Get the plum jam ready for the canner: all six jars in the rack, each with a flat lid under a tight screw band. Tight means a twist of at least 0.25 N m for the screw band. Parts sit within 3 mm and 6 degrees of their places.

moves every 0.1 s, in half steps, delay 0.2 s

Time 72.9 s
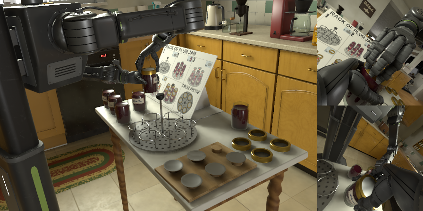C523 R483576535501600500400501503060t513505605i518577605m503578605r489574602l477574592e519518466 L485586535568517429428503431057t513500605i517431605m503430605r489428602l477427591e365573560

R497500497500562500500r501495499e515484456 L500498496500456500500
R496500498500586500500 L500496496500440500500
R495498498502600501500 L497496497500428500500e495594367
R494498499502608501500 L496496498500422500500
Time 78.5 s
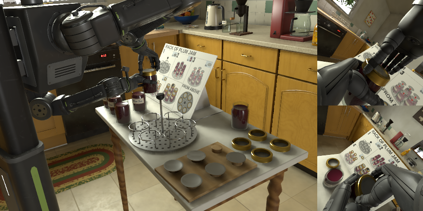C523 R482577536499600499563501577058t520505605i516576605m502576605r489571602l477571593e515502468 L486586537596517521521502402067t511506604i517426605m503428606r489425602l477424591e376598504

Rt497538491 Lt502503499i500484497l501491495
Li500492499r500493499l500493496
Rt496538491i500478498r502496500 Lt500501500i500499500l500499499
Li500502501
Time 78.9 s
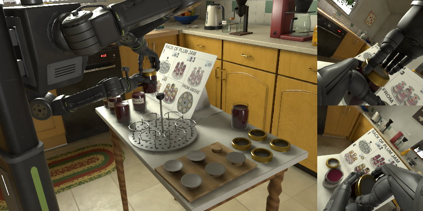C523 R482577536499600499564501577058t519505605i516576605m502577605r489571602l477570593e515502468 L486586537596517522521503402081t513510603i518409603m503411605r489413603l477412585e376598504

Rt495538491 Ll500501501
Ll500501501
hold
hold
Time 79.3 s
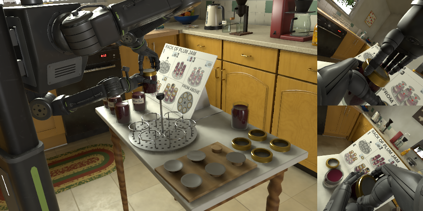C523 R482577537499600499564501577059t516505605i517576605m503577605r489572603l477570593e515502468 L486586537596517522521502402081t512511603i518410604m503410605r489410602l476411585e376598504

Lt500499500
hold
R507496490501496498500 L482498496
R532500468501488498500 L448498490
